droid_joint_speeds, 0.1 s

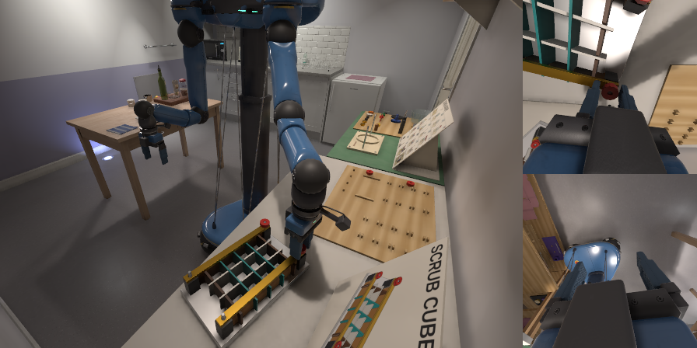R joints 4 -4 119 0 -115 -4, 396 -237 880, 0 0 -100, 0 -100 0, 94. L joints 29 49 43 0 -92 -134, 616 516 905, 0 0 -100, -97 26 0, 36. Torso joints 701. Base. Camera 1052 610 1400, -77 -37 -53, -44 90 1

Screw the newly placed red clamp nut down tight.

[0.00, 0.00, 0.00, 0.00, 0.00, 0.00, 0.00, 0.00, 0.00, -0.01, 0.01, 0.01, 2.04, 0.62, 0.000, 0.000, 0.000, 0.00]
